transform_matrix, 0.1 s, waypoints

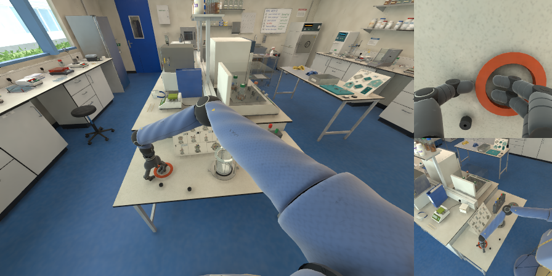R 755 270 803, 0 0 -100, 69 -72 0, 34, tips 0 -29 159, 15 28 160, -15 27 160. Base. Camera 143 -10 1634, 76 -9 -65, -12 -99 0
matrix: 0.719 0.695 -0.004 0.755 0.695 -0.719 -0.003 0.270 -0.005 -0.001 -1.000 0.803; gripper: 0.034; thumb: 0.000 -0.029 0.159; index: 0.015 0.028 0.160; middle: -0.015 0.027 0.160
base: 0.000 0.000 0.000

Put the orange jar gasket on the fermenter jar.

matrix: 0.718 0.696 0.008 0.754 0.696 -0.718 -0.005 0.271 0.002 0.009 -1.000 0.802; gripper: 0.032; thumb: 0.000 -0.026 0.159; index: 0.015 0.026 0.160; middle: -0.015 0.025 0.160
